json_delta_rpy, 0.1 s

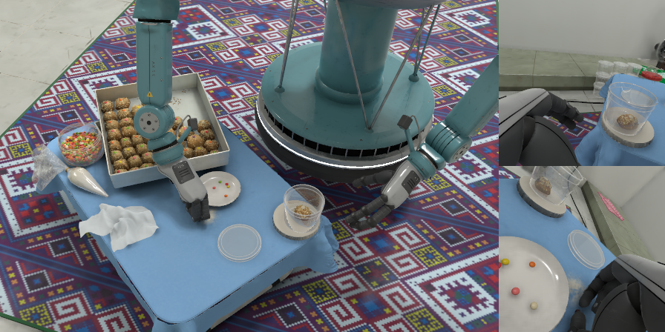R 475 -250 -2, 3 1 -100, 63 78 3, 2, tips 17 34 106, 18 60 108, 6 44 74. L 376 74 38, 2 -76 -65, -100 -3 0, 92, tips 15 7 124, 21 -100 125, 4 -100 125. Camera 1102 39 851, -67 -18 -72, -28 96 2

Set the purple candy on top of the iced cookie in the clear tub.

{"right": {"position": {"x": 0.0, "y": -0.1, "z": -1.0}}, "left": {"grip": 0.95}}
